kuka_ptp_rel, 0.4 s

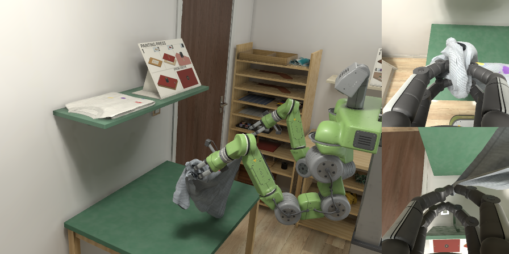R joints 24 -11 71 97 143 142 25, 530 -312 1192, 74 0 -67, 1 100 0, 0, tips 18 7 143, 18 22 144, -18 4 147, -18 -5 147. L joints 23 -22 84 87 65 -130 125, 535 308 1192, 75 -1 -66, -1 -100 0, 3, tips 17 30 146, 18 11 139, -18 10 141, -18 29 145. Torso joints 729. Base. Camera -74 1514 1854, 45 -83 -33, -87 -49 5

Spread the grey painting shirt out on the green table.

R: PTP_REL {A1 -0.30, A2 0.56, A3 -0.44, A4 -0.50, A5 0.03, A6 -0.45, A7 0.32}
L: PTP_REL {A1 -0.29, A2 0.69, A3 -0.43, A4 -0.58, A5 -0.47, A6 0.30, A7 -0.16}
L: GRIP(0.0)
SET_base({forward 9.3, left 0.0, turn_left 0.00})
